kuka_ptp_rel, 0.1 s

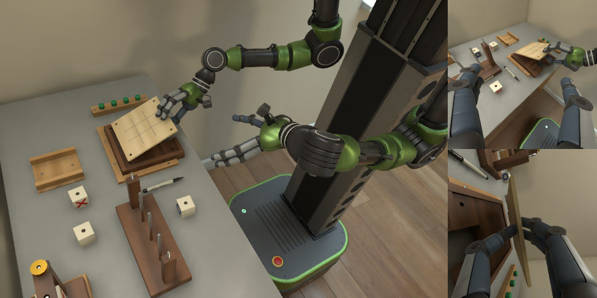R joints 21 -23 111 37 -59 -47, 497 -227 911, 94 31 -9, 13 -10 99, 0, tips 0 -16 142, 12 2 145, -12 1 144. L joints -5 -15 128 68 -96 42, 427 8 1023, 58 -64 -50, -74 -67 0, 126, tips 0 75 145, 12 -74 147, -12 -74 147. Torso joints 671. Base. Camera 773 447 1619, -40 -52 -75, -86 50 11

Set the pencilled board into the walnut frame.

R: GRIP(0.0)
